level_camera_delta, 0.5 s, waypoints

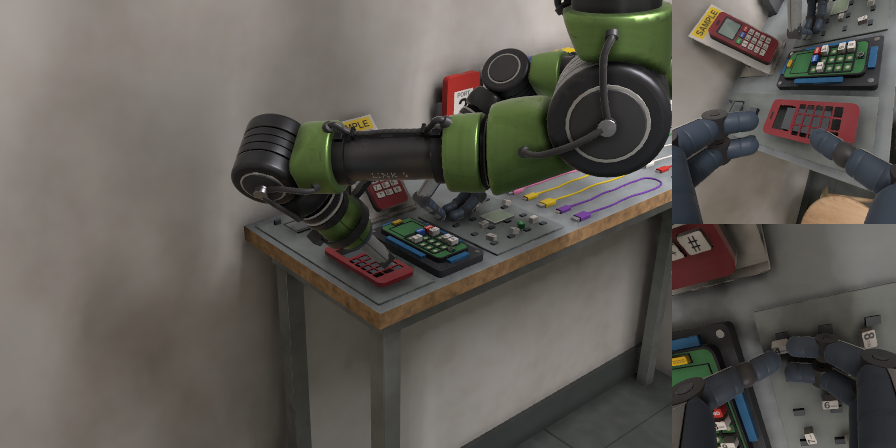R 156 529 1138, -15 98 9, 86 9 49, 3, tips 0 -11 130, 12 10 131, -12 7 130. L 13 450 951, 19 52 83, 68 54 -49, 40, tips 0 29 130, 12 -28 131, -12 -28 131. Base. Camera 534, -1 42 91, 100 3 0

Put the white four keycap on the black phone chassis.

R490475469486503488497t500502499i500498499m500501500 L500500500t500500500i500500500m500500500 B500500500
